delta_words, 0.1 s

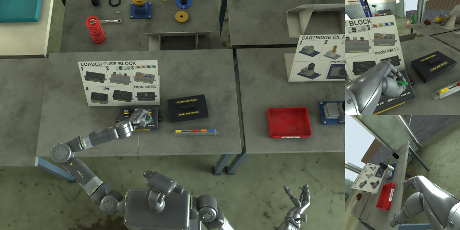R 561 1596 204, -14 24 96, 95 30 7, 96, tips 15 -12 123, 21 106 124, 4 106 125, -13 107 122, -28 104 102. L -152 1665 577, 53 85 1, 2 0 -100, 0, tips 8 -41 122, 16 -57 124, 6 -45 63, -10 -43 56, -22 -41 51. Base. Camera 1783, -2 94 34, 100 2 0

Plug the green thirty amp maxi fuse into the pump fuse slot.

R right 0r500500500 L left 25 down 11 away 5 tipaway 0t509479491i504520491m500500501r500501500l501501501 B500500500
